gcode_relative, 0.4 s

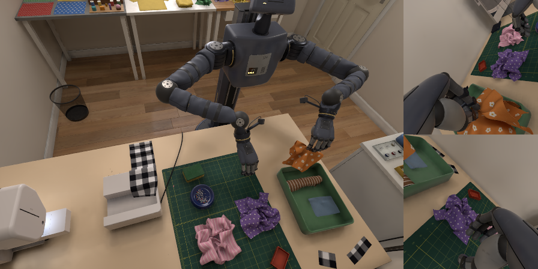R 566 -215 903, 9 0 -100, 99 15 8, 34, tips 15 22 125, 21 71 125, 4 72 125, -12 72 122, -27 74 109. L 584 63 981, 24 -4 -97, -76 61 -21, 0, tips 13 -41 124, 22 -51 126, 3 -51 125, -13 -47 122, -28 -49 109. Base. Camera 874 -573 1677, -54 23 -81, 28 96 8

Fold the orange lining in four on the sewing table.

T1 G91 G1 X0.0 Y0.0 Z0.0 A0.0 B0.0 C0.0 S34.6
T2 G91 G1 X35.7 Y-2.4 Z1.1 A-3.2 B-3.9 C11.3 S0.0
